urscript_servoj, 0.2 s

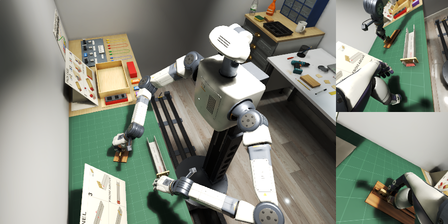R joints 43 32 -70 95 14 -85 92, 558 -174 56, 0 0 -100, 85 -53 0, 1, tips 15 37 124, 24 53 126, 5 54 124, -10 40 58, -21 41 53. L joints 44 61 -75 115 66 -40 -12, 426 170 99, 0 0 -100, -45 89 0, 64, tips 15 -8 125, 21 -86 126, 4 -86 126, -12 -87 121, -28 -89 109. Torso joints 805. Base. Camera 632 545 1169, -31 -59 -75, -89 45 3
servoj([0.7472, 0.5668, -1.2282, 1.6584, 0.2386, -1.4886, 1.6140]) # right
rq_move(252) # right
set_thumb([0.015, 0.037, 0.124]) # right
set_index([0.024, 0.053, 0.126]) # right
set_middle([0.005, 0.054, 0.124]) # right
set_ring([-0.010, 0.040, 0.058]) # right
set_little([-0.021, 0.041, 0.053]) # right
servoj([0.7688, 1.0651, -1.3054, 2.0130, 1.1605, -0.6953, -0.2103]) # left
rq_move(86) # left
set_thumb([0.015, -0.008, 0.125]) # left
set_index([0.021, -0.086, 0.126]) # left
set_middle([0.004, -0.086, 0.126]) # left
set_ring([-0.012, -0.087, 0.121]) # left
set_little([-0.028, -0.089, 0.109]) # left
set_torso([0.805])
set_base([0.000, 0.000, 0.0000])

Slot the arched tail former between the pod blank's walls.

servoj([0.7722, 0.5827, -1.2244, 1.7043, 0.2658, -1.5288, 1.6091]) # right
rq_move(255) # right
set_thumb([0.016, 0.054, 0.118]) # right
set_index([0.022, 0.043, 0.122]) # right
set_middle([0.005, 0.047, 0.121]) # right
set_little([-0.021, 0.041, 0.052]) # right
servoj([0.7669, 1.0643, -1.3063, 2.0111, 1.1589, -0.6929, -0.2111]) # left
set_thumb([0.015, -0.007, 0.125]) # left
set_index([0.021, -0.087, 0.126]) # left
set_ring([-0.012, -0.086, 0.122]) # left
set_torso([0.806])
set_base([0.000, 0.000, 0.0001])
